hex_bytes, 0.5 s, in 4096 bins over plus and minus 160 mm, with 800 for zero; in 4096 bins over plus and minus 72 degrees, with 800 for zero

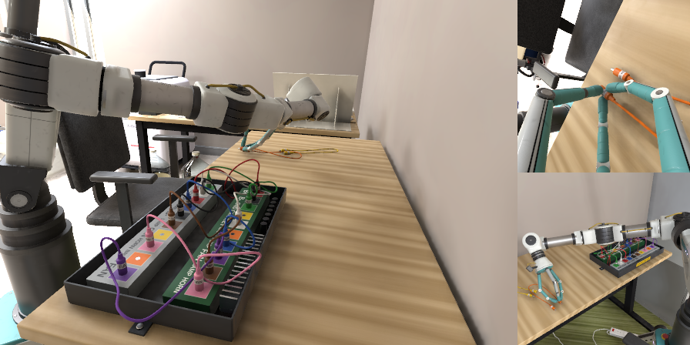R -42 314 1083, -68 71 20, 67 71 -21, 8, tips 0 -8 198, 11 5 199, -11 5 199. Base. Camera 346, 1 36 93, 100 -2 0

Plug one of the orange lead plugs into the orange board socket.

3B96CA64185B7EC7F1FFF8007F48007F38047FC800800800800800800
